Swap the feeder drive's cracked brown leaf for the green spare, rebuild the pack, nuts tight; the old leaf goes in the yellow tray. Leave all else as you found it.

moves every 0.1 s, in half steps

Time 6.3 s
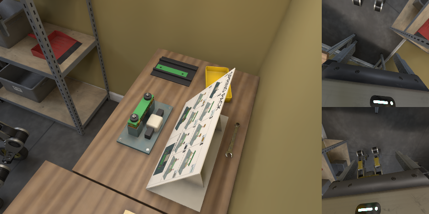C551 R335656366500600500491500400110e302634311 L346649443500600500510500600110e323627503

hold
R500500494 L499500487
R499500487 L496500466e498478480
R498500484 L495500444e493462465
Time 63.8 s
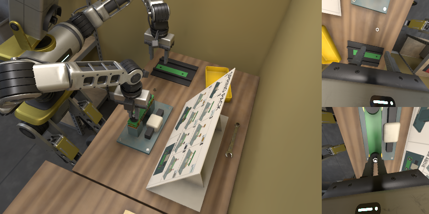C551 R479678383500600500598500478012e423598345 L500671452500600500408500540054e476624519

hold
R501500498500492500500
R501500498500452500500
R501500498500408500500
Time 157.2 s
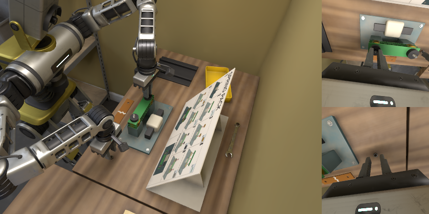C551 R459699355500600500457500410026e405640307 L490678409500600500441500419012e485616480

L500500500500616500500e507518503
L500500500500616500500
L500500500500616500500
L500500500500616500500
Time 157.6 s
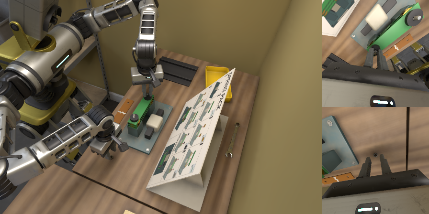C551 R459699355500600500457500410026e405641307 L490678409500600500400500493012e487621481

L500500500500616500500e507518503
L500500500500616500500
L500500500500616500500
L500500500500616500500
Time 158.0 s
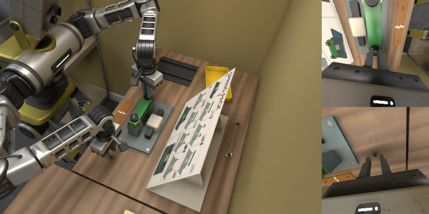C551 R459699355500600500457500410026e405640307 L490678409500600500431500572012e489625481

L500500500500616500500e504512502
L500500500500616500500
L500500500500616500500
L500500500502616501500
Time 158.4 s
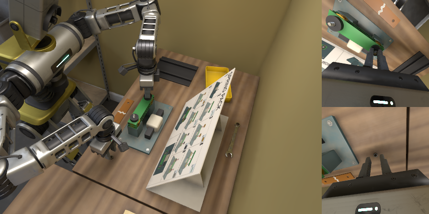C551 R459699355500600500457500410026e405640307 L490678409500600500510500599012e490629481

L500500500502616501500
L500500500500616500500e503510499
L500500500500616500500
L500500500500590500500
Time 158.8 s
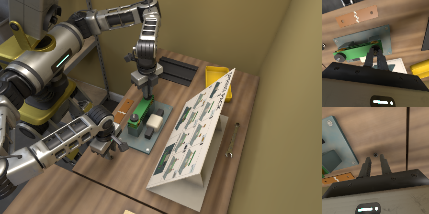C551 R459699355500600500457500410026e405640307 L490678409500600500583500556012e490632481

L500500500500544500500
L500500500500512500500
hold
hold
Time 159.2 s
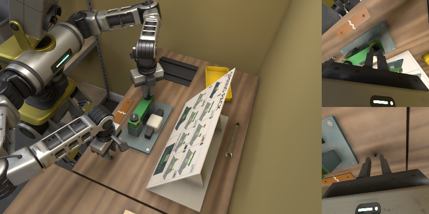C551 R459699355500600500457500410026e405640307 L490678409500600500592500539012e491633481

L500500500500500500514
L500500500500500500509
hold
hold
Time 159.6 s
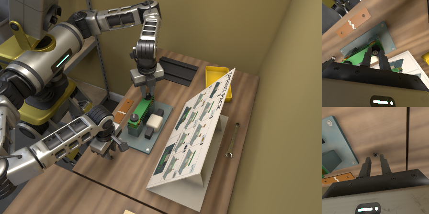C551 R459699355500600500457500410026e405640307 L490678409500600500592500539021e491633481

L500500500500474500500
L500500500500428500500
L500500500500394500500e497486503
L500500500500384500500
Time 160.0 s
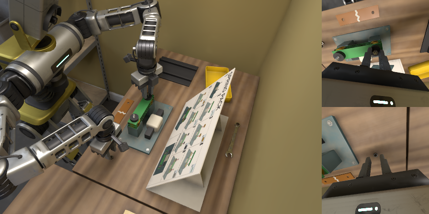C551 R459699355500600500457500410026e405640307 L490679409500600500565500576021e490631481

L500500500500384500500
L500500500500384500500e495482502
L500500500500384500500
L500500500500384500500
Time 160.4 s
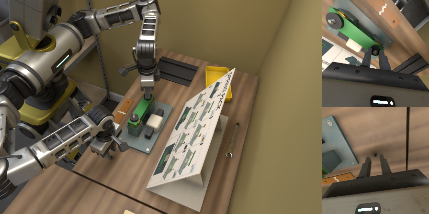C551 R459699355500600500457500410026e405641307 L490679409500600500484500599021e489628481

L500500500500384500500
L500500500500384500500e493478501
L500500500498384499500
L500498500498384499500
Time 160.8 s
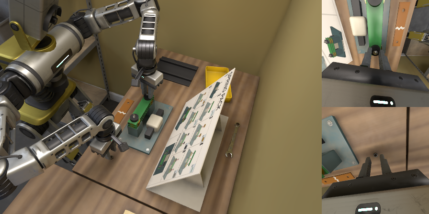C551 R459699355500600500457500410026e405641307 L490679409500600500414500551021e488624481

L500500500500384500500
L500500500500384500500e492478499
L500500500500384500500
L500498500500384500500
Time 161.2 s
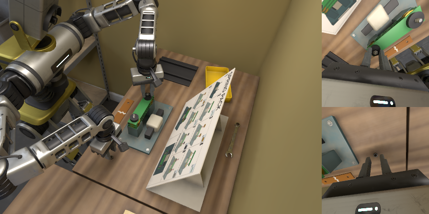C551 R459699355500600500457500410026e405640307 L490678409500600500406500467021e486620481

L500500500500384500500
L500500500500384500500e488474497
L500500500500384500500
L500500500500384500500
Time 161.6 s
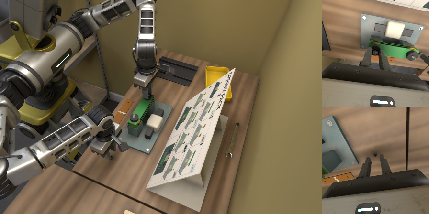C551 R459699355500600500457500410026e405640307 L490678409500600500464500407021e484615480

L500500500500384500500
L500500500500384500500e483470495
L500500500500384500500
L500498500500384500500
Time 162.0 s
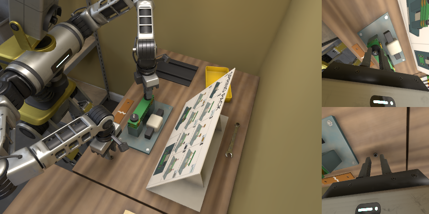C551 R459699355500600500457500410026e405641307 L490679409500600500549500413021e481609479

L500498500500410500500
L500500500500456500500
L500500500500488500479
L500500500500500500500
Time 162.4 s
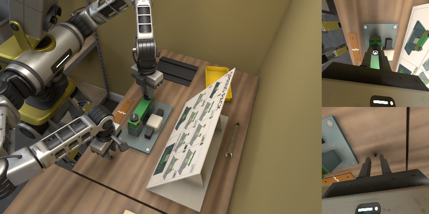C551 R459699355500600500457500410026e405641307 L490678409500600500580500440020e479606478

L500500500
hold
L500500500500526500500
L500500500500572500500
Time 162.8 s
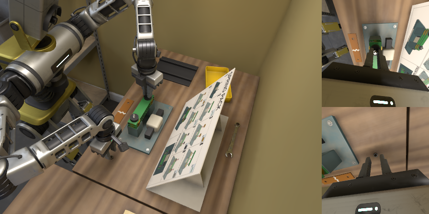C551 R459699355500600500457500410026e405641307 L490678409500600500575500434012e480607478

L500500500500606500500
L500502500500616500500
L500502500500616500500
L500502500500616500500e511520505
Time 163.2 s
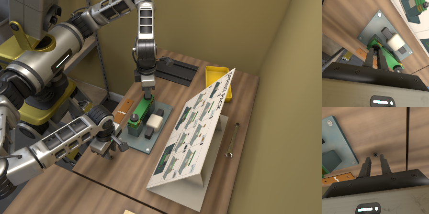C551 R459699355500600500457500410026e405641307 L490678409500600500502500400012e483613480

L500502500500616500500
L500502500500616500500
L500502500500616500500
L500502500500616500500
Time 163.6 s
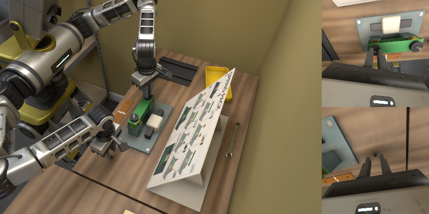C551 R459699355500600500457500410026e405641307 L490678409500600500425500434012e486618481

L500502500500616500500
L500502500500616500500e506516500
L500502500500616500500
L500502500500616500500
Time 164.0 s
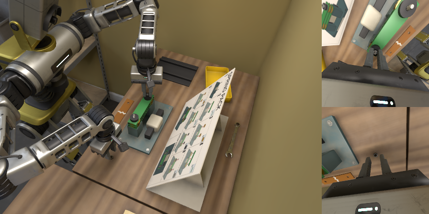C551 R459699355500600500457500410026e405641307 L490678409500600500401500515012e487622481

L500502500500616500500
L500502500502616501500
L500502500502616501500e505514498
L500502500500616500500
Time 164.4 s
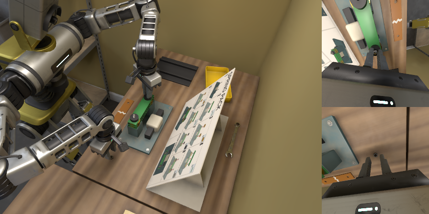C551 R459699355500600500457500410026e405640307 L490678409500600500448500585012e489626481

L500502500500616500500
L500502500500616500500
L500502500500616500500
L500502500500616500500e503510499
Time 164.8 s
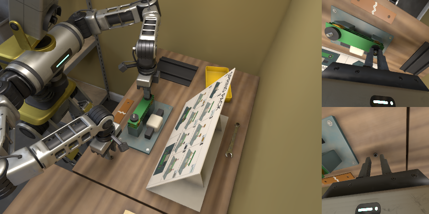C551 R459699355500600500457500410026e405640307 L490679409500600500521500598012e490630481

L500502500500616500500
L500502500500616500500
L500502500500590500500
L500502500500544500500
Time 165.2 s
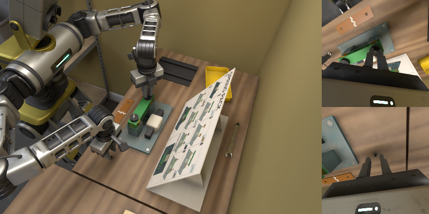C551 R459699355500600500457500410026e405640307 L490679409500600500590500544012e491633481

hold
hold
L500502500500500500515
L500502500500500500509
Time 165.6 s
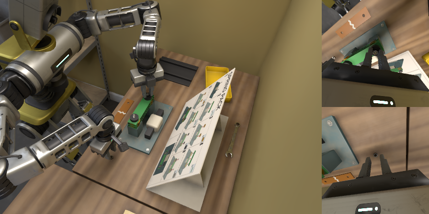C551 R459699355500600500457500410026e405640307 L490679409500600500592500539027e491633481

L500500500500492500500
L500498500500450500500
L500498500500408500500e496482500
L500500500500388500500
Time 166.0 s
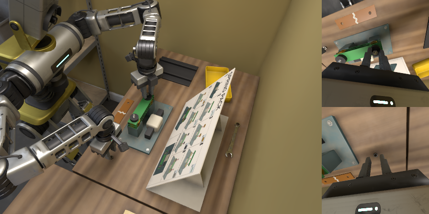C551 R459699355500600500457500410026e405640307 L490679409500600500573500568021e490631481

L500500500500384500500
L500500500500384500500
L500500500500384500500
L500498500500384500500e494480498
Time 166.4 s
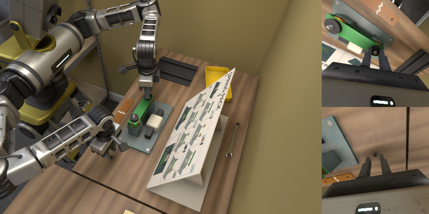C551 R459699355500600500457500410026e405641307 L490679409500600500495500600021e490629481

L500500500500384500500
L500500500500384500500
L500500500500384500500
L500498500498384499500e493478501
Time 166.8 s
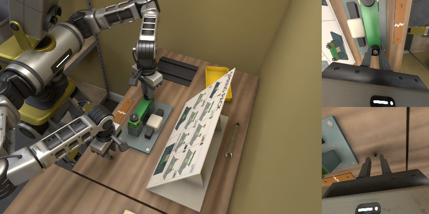C551 R459699355500600500457500410026e405641307 L490679409500600501420500560021e489625481

L500498500498384499500
L500500500500384500500
L500502500500384500500
L500500500500384500500e489476500
